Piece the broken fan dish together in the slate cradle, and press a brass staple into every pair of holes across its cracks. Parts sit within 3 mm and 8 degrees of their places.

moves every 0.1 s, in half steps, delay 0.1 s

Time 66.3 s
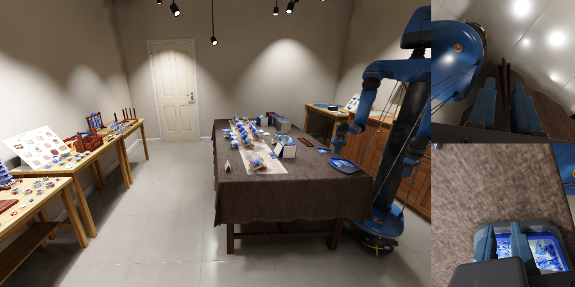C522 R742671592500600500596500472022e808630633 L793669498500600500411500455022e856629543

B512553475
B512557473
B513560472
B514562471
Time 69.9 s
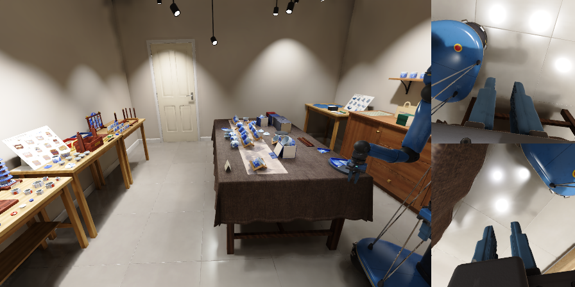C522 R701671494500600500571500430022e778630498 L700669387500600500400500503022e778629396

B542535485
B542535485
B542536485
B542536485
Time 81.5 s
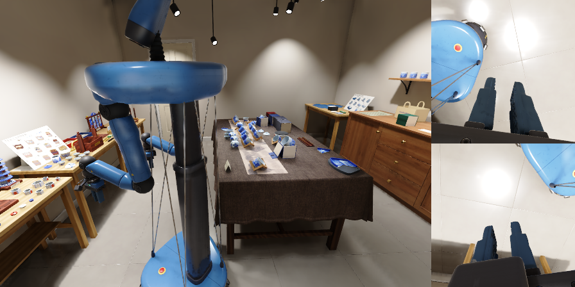C522 R375671569500600500536500407022e448630541 L331669472500600500410500543022e405629449

B542478467
B542478467
B542479468
B541479468
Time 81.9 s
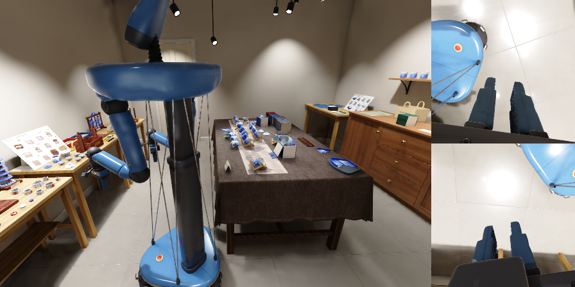C522 R375671594500600500526500403022e445630559 L322669502500600500415500552022e393629471

B540480468
B538480469
B537481471
B535482473
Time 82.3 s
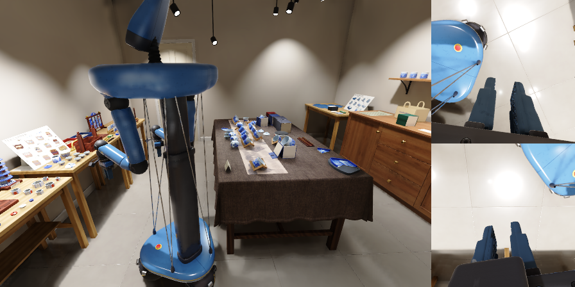C522 R378671617500600500517500401022e445630576 L316669531500600500420500560022e385629493

B533483474
B530484476
B528486478
B526488480
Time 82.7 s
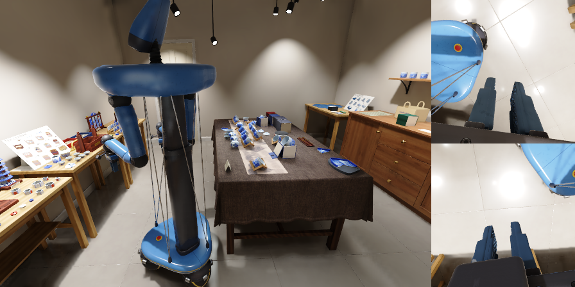C522 R382672636500600500509500400022e445630589 L314669554500600500425500566022e379629511

B523489483
B519490485
B515492488
B512494490
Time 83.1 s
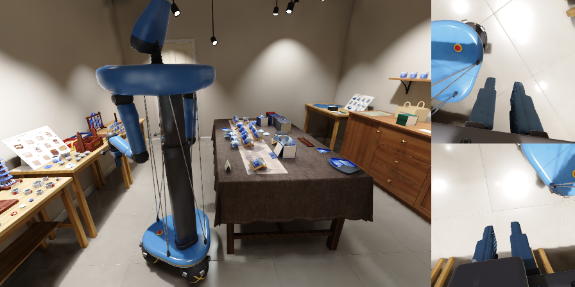C522 R385672646500600500505500400022e446630596 L313669567500600500428500569022e377629521

B509496493
B506498496
hold
B502499499
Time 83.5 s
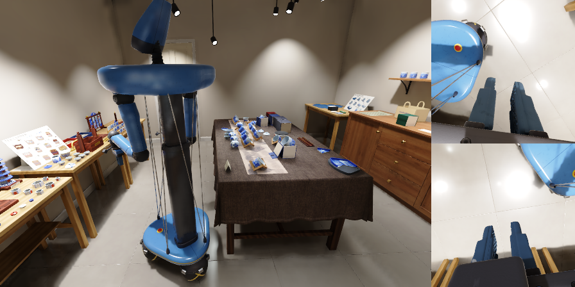C522 R386671650500600500503500400022e446630600 L313669573500600500429500570022e375629526

B504498497
B508497495
B512496494
B515495492
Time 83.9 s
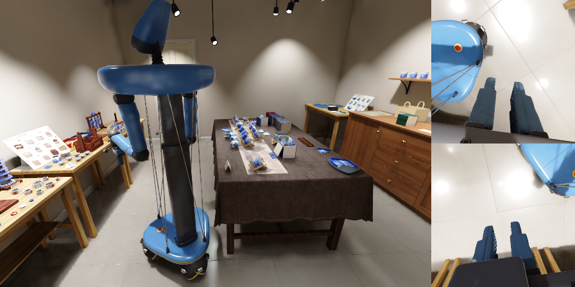C522 R387671653500600500502500400022e446630603 L313669577500600500430500571022e374629530

B518494491
B521493489
B524492487
B526492486
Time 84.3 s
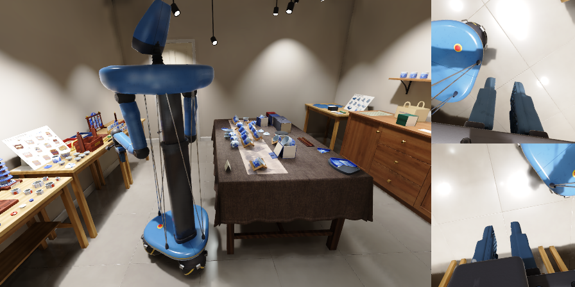C522 R388671664500600500499500400022e446630611 L311669590500600500432500574022e371629541

B528491485
B530490484
B533488482
B535488481
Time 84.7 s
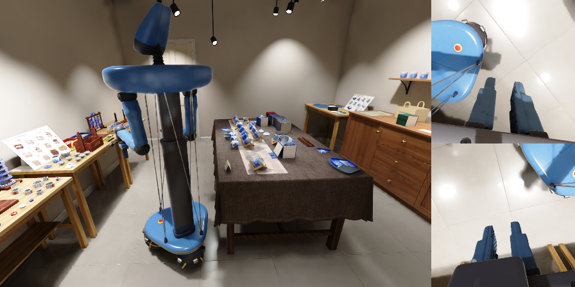C522 R390671679500600500494500400022e445630624 L310669609500600500436500577022e368629557

B537487480
B538487479
B540486478
B541486478
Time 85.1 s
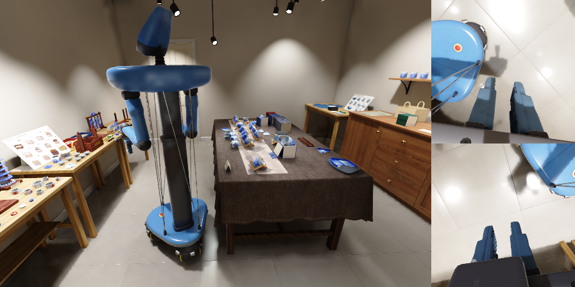C522 R394671696500600500488500401022e446630635 L310669630500600500441500580022e365629572

B542486478
B542486477
B543485477
B543485477
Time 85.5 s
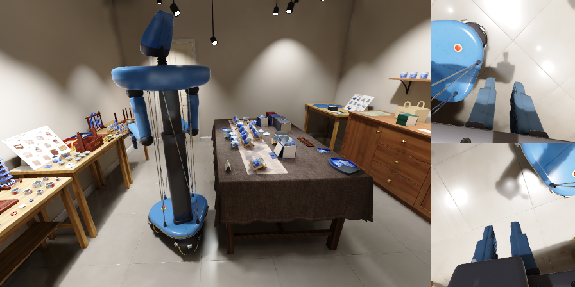C522 R401671719500600500480500402022e447630656 L311669660500600500447500585022e362629601

B543485477
B542486477
B542486477
B541486478
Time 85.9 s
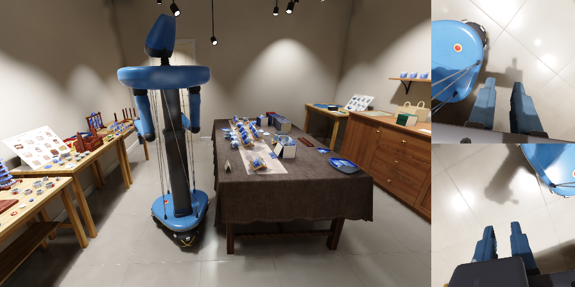C522 R408671739500600500473500404022e450630673 L315669687500600500453500588022e361629624

B540486478
B539487479
B538487480
B536488481
